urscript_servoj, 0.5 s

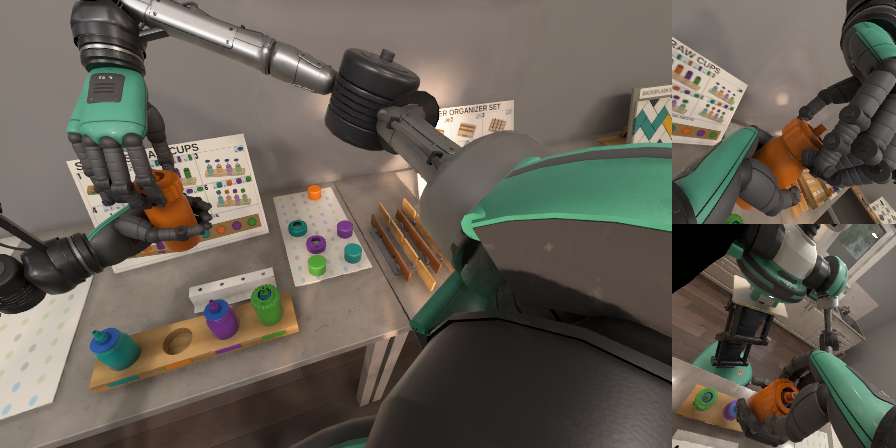R joints 94 28 -73 68 125 -113 -90, 450 -104 396, -1 1 -100, -81 58 1, 50, tips 16 12 124, 21 75 125, 4 78 125, -12 71 122, -27 88 109. L joints 50 24 -57 86 125 -44 16, 437 -130 331, -60 -80 -9, -80 60 2, 28, tips 15 -18 124, 21 -64 126, 4 -58 125, -12 -56 122, -28 -72 109. Torso joints 389. Base. Head -44 42. Camera 67 -58 613, 52 -52 -68, -70 -72 1
servoj([1.6325, 0.4837, -1.2822, 1.1866, 2.1844, -1.9641, -1.5788]) # right
rq_move(123) # right
set_thumb([0.016, 0.012, 0.124]) # right
set_index([0.021, 0.075, 0.125]) # right
set_middle([0.004, 0.078, 0.125]) # right
set_ring([-0.012, 0.071, 0.122]) # right
set_little([-0.027, 0.088, 0.109]) # right
servoj([0.8701, 0.4161, -0.9877, 1.5040, 2.1841, -0.7631, 0.2750]) # left
rq_move(180) # left
set_thumb([0.015, -0.018, 0.124]) # left
set_index([0.021, -0.064, 0.126]) # left
set_middle([0.004, -0.058, 0.125]) # left
set_ring([-0.012, -0.056, 0.122]) # left
set_little([-0.028, -0.072, 0.109]) # left
set_torso([0.389])
set_base([0.000, 0.000, 0.0000])
set_head([-0.7731, 0.7412])

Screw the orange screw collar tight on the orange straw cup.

servoj([1.6333, 0.4839, -1.2823, 1.1874, 2.1835, -1.9641, -1.5783]) # right
rq_move(163) # right
set_thumb([0.017, 0.034, 0.121]) # right
set_index([0.020, 0.063, 0.123]) # right
set_middle([0.005, 0.069, 0.123]) # right
set_ring([-0.012, 0.069, 0.121]) # right
set_little([-0.028, 0.090, 0.109]) # right
servoj([0.8696, 0.4172, -0.9877, 1.5056, 2.1836, -0.7623, 0.2759]) # left
rq_move(243) # left
set_thumb([0.016, -0.040, 0.120]) # left
set_index([0.020, -0.053, 0.123]) # left
set_middle([0.004, -0.050, 0.123]) # left
set_ring([-0.012, -0.055, 0.120]) # left
set_little([-0.028, -0.071, 0.109]) # left
set_base([0.000, 0.000, 0.0001])
set_head([-0.7711, 0.7412])
